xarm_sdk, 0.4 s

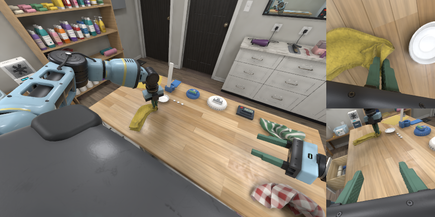R 464 -142 1017, 17 92 -34, 98 -18 -2, 68. L 540 356 880, 5 -3 -100, 83 -55 6, 6. Base. Head 32 47. Camera 136 43 1392, 58 36 -73, 53 -85 0
right.set_servo_cartesian([463.9, -142.4, 1017.0, -177.1, -69.9, 76.7])
right.set_gripper_position(528)
left.set_servo_cartesian([540.3, 356.1, 880.4, 176.8, -0.2, 56.5])
left.set_gripper_position(44)
base.move(0.0, 0.0, 0.0)
head.move(32.1, 46.9)

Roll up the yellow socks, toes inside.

right.set_servo_cartesian([463.7, -142.5, 1016.8, -177.0, -69.9, 76.7])
left.set_servo_cartesian([530.8, 359.5, 902.1, 169.3, -0.3, 58.5])
left.set_gripper_position(26)
base.move(-0.1, -0.1, 0.0)
head.move(32.1, 47.0)
